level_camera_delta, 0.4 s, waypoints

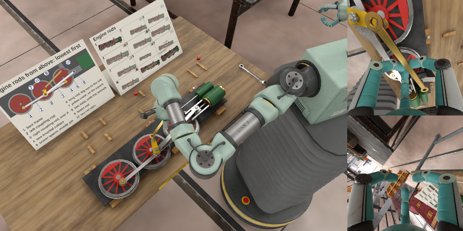R 716 859 1142, -58 58 58, -61 16 -77, 34, tips 0 -25 133, 22 13 133, -21 12 133. L -35 954 583, -2 100 4, -85 -4 53, 6, tips 0 17 132, 4 -5 132, -8 -5 130. Base. Camera 1071, 0 84 54, 100 0 0

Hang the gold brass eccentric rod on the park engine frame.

R500500500500500500501t500501500i500500500m500500500 L500511500500500500494t500486490i492511492m511507490
